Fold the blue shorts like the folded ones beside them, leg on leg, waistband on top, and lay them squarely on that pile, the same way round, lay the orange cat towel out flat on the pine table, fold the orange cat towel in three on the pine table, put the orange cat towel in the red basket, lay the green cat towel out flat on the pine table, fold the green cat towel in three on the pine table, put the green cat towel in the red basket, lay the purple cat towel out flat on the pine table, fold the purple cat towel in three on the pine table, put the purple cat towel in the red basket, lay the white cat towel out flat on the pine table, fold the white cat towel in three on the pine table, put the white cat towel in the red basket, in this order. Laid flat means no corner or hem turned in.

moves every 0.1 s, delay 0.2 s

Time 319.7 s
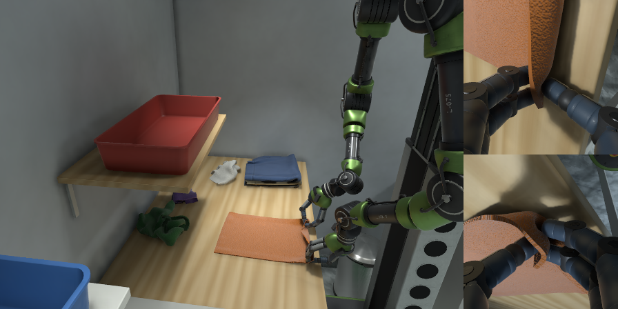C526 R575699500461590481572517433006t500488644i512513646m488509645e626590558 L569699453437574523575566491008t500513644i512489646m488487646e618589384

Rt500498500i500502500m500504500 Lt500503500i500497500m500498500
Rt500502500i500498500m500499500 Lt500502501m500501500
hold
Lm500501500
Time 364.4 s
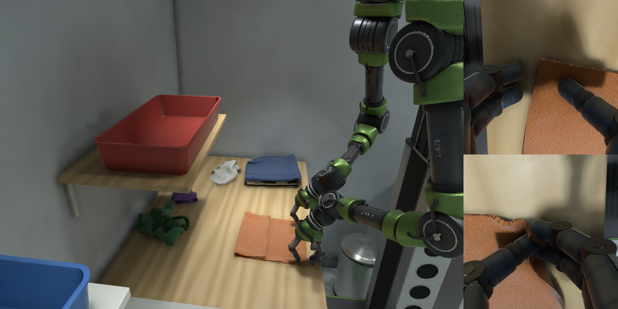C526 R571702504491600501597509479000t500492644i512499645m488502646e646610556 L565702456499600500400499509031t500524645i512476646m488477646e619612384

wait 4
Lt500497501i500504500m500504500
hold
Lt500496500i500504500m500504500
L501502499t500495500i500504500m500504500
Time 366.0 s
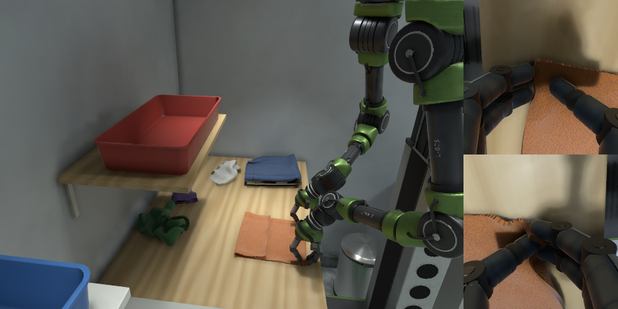C526 R571702504491600501597509479000t500492644i512499645m488502646e646610556 L564702456499600500400499509012t500516645i512487646m488487646e620612384

Lt500501500i500505500m500505500
L501502499t500501500i500505500m500506500
Li500506499m500506499
Li500506499m500507499
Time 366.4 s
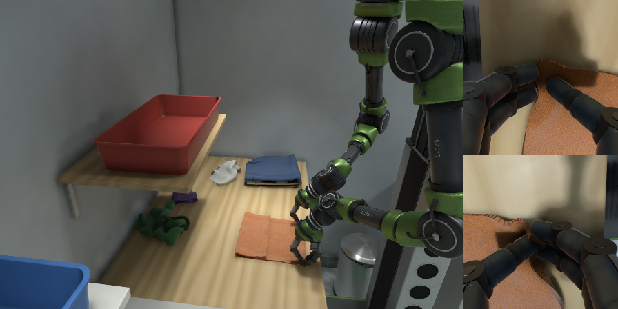C526 R571702504491600501597509479000t500492644i512499645m488502646e646610556 L564702456499600500400499509007t500515645i512491647m488491648e619612385

Lt500501500i500507499m500507499
Lm500507499
Li500507499
L500503499t500494498i500507497m500505497
Lt500482492i500516492m500513493
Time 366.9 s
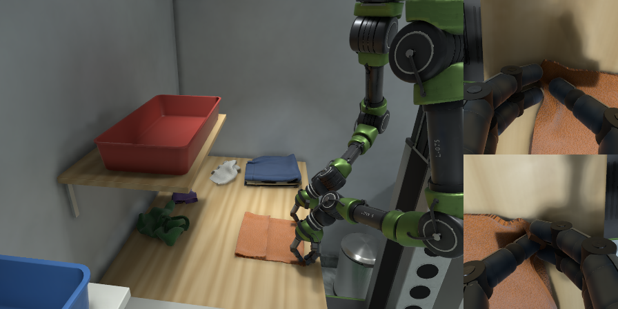C526 R571702504491600501597509479000t500492644i512499645m488502646e646610556 L565702456499600500400499509004t500516645i512493648m488496647e620612385

Lt500471484i500524485m500521487
Lt500471483i500523485m500522486
L501501500i500519488
Lt500475485i500517489
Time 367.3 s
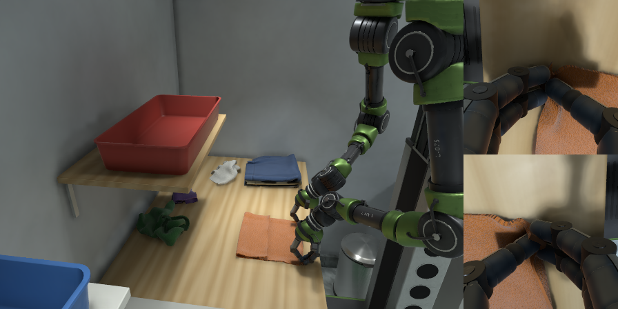C526 R571702504491600501597509479000t500492644i512499645m488502646e646610556 L564702456499600500400499509000t500510643i512502643m488500646e620612385

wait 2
R500500501 L500499500
R499497501 L499497500
R498492501 L499494500
R496488501500500499500 L498492500
R495485501500500496500 L497489500500501499500
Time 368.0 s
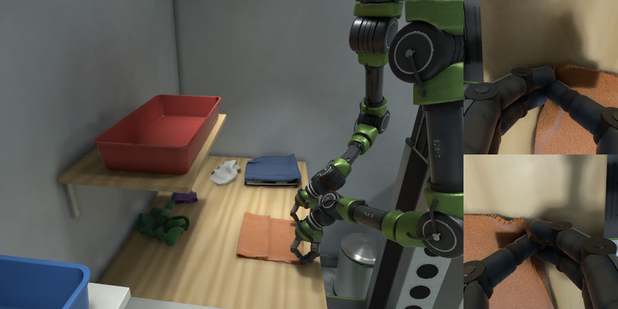C526 R570702504492600501597509479000t500492644i512499645m488502646e646610556 L564702456499600500400499509000t500510642i512503643m488500645e620612385

R495485501500500493500 L495487500500501498500
R495487500499500492500 L495486500500501497500
R495491500499500493500 L495488500
R496494500499500494500 L496490501500500498500t500481489m500518489
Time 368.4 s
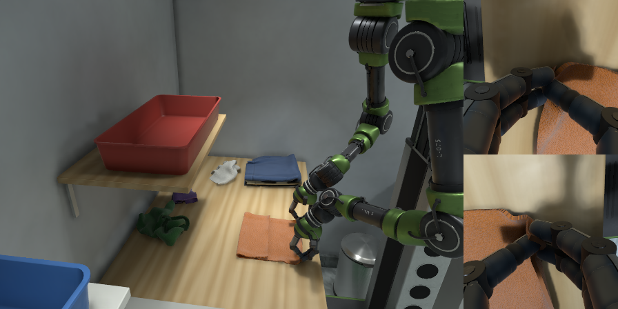C526 R569697505495600501598505479000t500492644i512499645m488502646e648610554 L563698456500600500400500510000t500510642i512503643m488500645e621612385

R497497500 L496493501500500498500
hold
R500499501500500499500
hold
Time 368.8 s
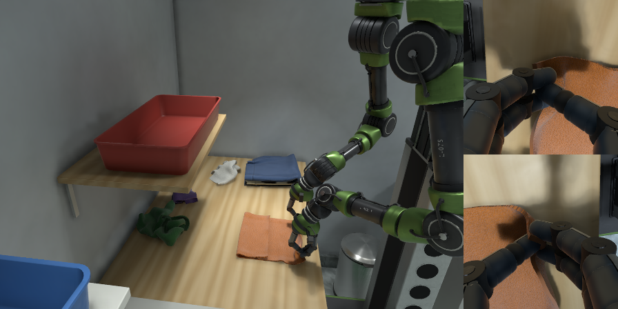C526 R568695505503600500598497479000t500492644i512499645m488501645e649611549 L562695456503600500401503510000t500504640i512504642m488505643e623612386

R500500500
hold
hold
hold
Lt500485491i500512493m500513491
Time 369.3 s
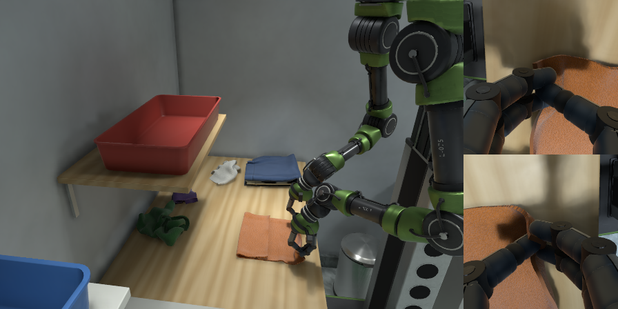C526 R568695505504600500598496479000t500492644i512499645m488501645e649611549 L562694456504600500401504510000t500504640i512504642m488505643e623612386

Lt500501499i500494500m500494499
Lt500521505i500477504m500475503
Lt500528506i500472504m500469503
Lm500474504
Li500481501m500482501
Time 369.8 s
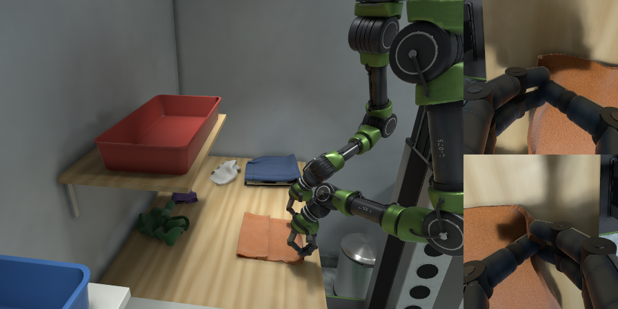C526 R568695505504600500598496479000t500492644i512499645m488501645e649611549 L562694456504600500401504510002t500512642i512493644m488493644e623612386

hold
Li500493500
hold
hold
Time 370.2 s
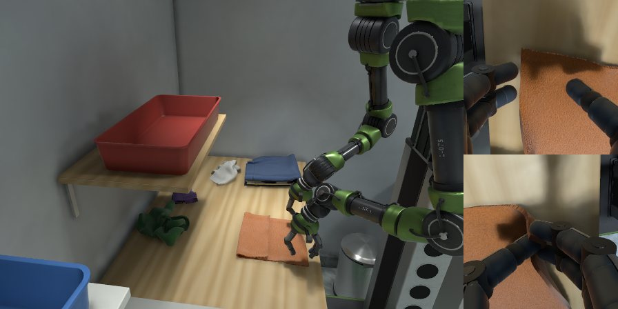C526 R568695505504600500598496479000t500492644i512499645m488501645e649611549 L562694456504600500401504510045t500532646i512470646m488470647e623612386

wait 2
L500502500500500501500
L500505501500500502500
L499510501500500503500
L498513502501500504500
L496513501501500504500
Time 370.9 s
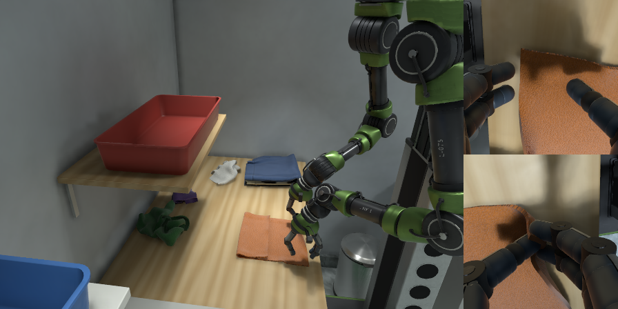C526 R568695505504600500598496479000t500492644i512499645m488501645e649611549 L562695456503600500401503510046t500532646i512469647m488469646e622612386

L495512501501500504500
L495509501500500503500
L496506501500500502500
L497503501
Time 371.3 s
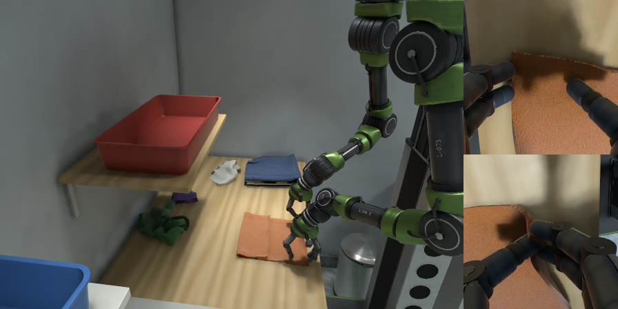C526 R568695505504600500598496479000t500492644i512499645m488501645e649611549 L560699457499600500401499510046t500532646i512469647m488469646e621613387

L498501500500500501500
hold
hold
hold
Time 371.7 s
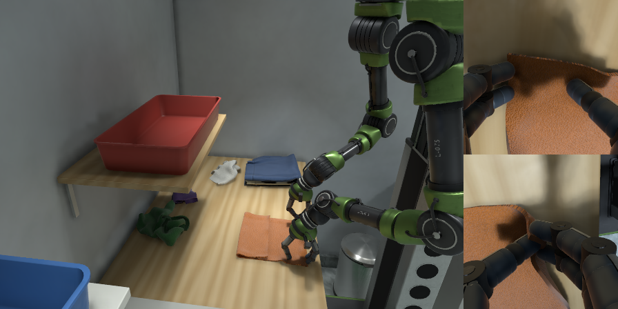C526 R568695505504600500598496479000t500492644i512499645m488501645e649611549 L559701457497600500401497510046t500532646i512469647m488469646e621613388

L501501499500500497500
L500502499499499495500
L500502500
L500502500500500497500
hold
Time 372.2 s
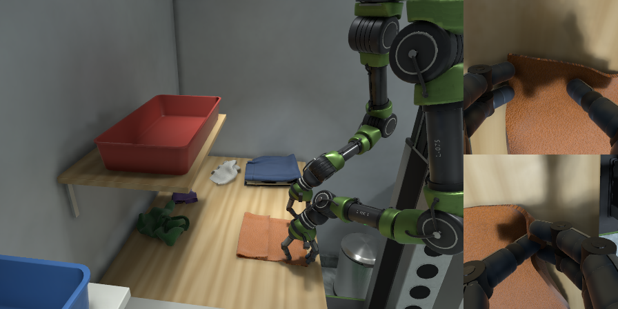C526 R568695505504600500598496479000t500492644i512499645m488501645e649611549 L559701457500600500400500510046t500532646i512469647m488469646e621614389

hold
L501501500500500500500t500500499
hold
hold
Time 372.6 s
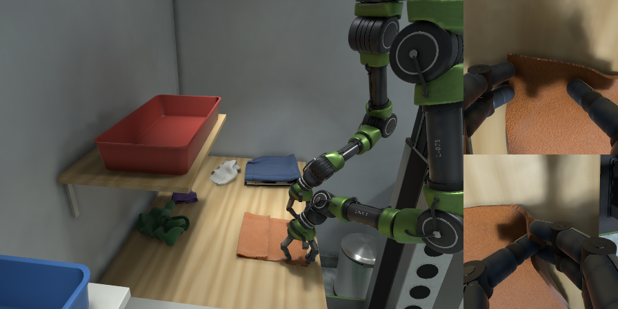C526 R568695505504600500598496479000t500492644i512499645m488501645e649611549 L559701457502600500401502510046t500532646i512469647m488469646e621614390

Lm500500501
L500501500
R501499500 L500503500t500499501
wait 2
R500500500 L501502500
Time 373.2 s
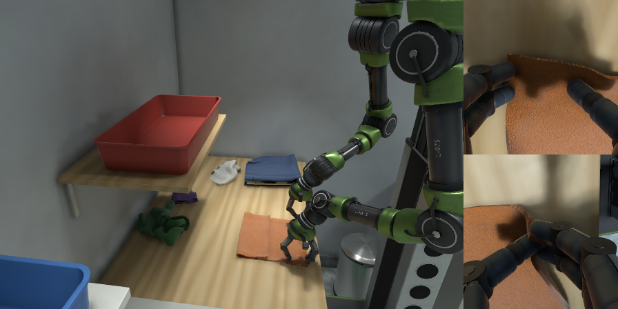C526 R568695505504600500598496479000t500492644i512499645m488501645e649611549 L559701457501600500401501510046t500532645i512469646m488469647e621614390

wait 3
Lt500495500i500505500m500506500
hold
Lt500495500
Lt500495500i500505500m500506500
